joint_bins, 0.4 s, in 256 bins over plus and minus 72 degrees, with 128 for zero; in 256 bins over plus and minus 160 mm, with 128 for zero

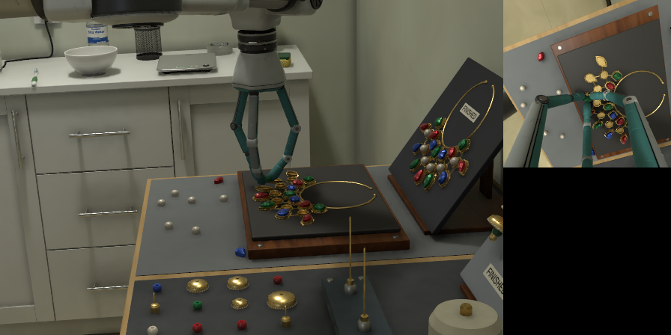R joints 99 16 -102 80 -85 80 -72, 558 46 50, 1 0 -100, 71 -71 1, 13, tips 0 -12 199, 11 7 199, -11 7 199. Torso joints 291. Base. Camera 569 -1212 489, -2 95 -32, 100 1 -4

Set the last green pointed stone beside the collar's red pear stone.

127 128 127 128 127 127 128 15 128 128 128 128 128 128 128 128 128 128 128 128 128
